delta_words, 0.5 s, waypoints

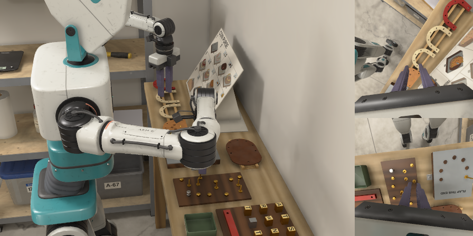R 86 903 1148, 0 100 0, 11 0 99, 17. L -45 830 1534, 0 100 0, 63 0 78, 34. Base. Camera 957, 0 53 85, 100 0 0

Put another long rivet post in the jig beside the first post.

R right 1 down 21 L right 0 B500500500
